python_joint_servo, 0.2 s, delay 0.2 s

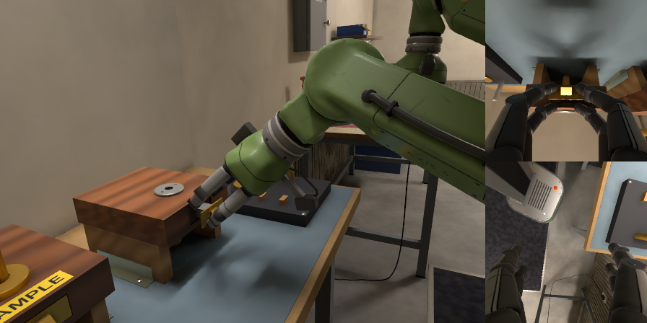R joints 5 -62 91 89 120 158 82, 344 -183 989, 3 12 -99, 88 47 8, 126, tips 18 -74 147, 18 74 147, -18 74 147, -18 -74 147. L joints -7 -45 43 113 139 80 91, 466 231 945, 69 21 -69, -29 96 0, 27, tips 19 22 147, 18 -22 147, -18 -22 146, -18 22 147. Torso joints 748. Base. Camera 112 502 1157, 69 -65 -31, -70 -71 -6
right.servo_j([0.086, -1.084, 1.584, 1.561, 2.089, 2.749, 1.432])
right.gripper.move(0.126)
right.move_thumb(0.018, -0.074, 0.147)
right.move_index(0.018, 0.074, 0.147)
right.move_middle(-0.018, 0.074, 0.147)
right.move_ring(-0.018, -0.074, 0.147)
left.servo_j([-0.120, -0.794, 0.751, 1.972, 2.425, 1.392, 1.592])
left.gripper.move(0.027)
left.move_thumb(0.019, 0.022, 0.147)
left.move_index(0.018, -0.022, 0.147)
left.move_middle(-0.018, -0.022, 0.146)
left.move_ring(-0.018, 0.022, 0.147)
torso.move(0.748)
base.move(0.000, 0.000, 0.000)

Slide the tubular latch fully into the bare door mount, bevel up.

right.servo_j([0.086, -1.082, 1.583, 1.560, 2.089, 2.749, 1.432])
left.servo_j([-0.162, -0.795, 0.624, 2.008, 2.367, 1.109, 1.817])
left.move_middle(-0.018, -0.022, 0.147)
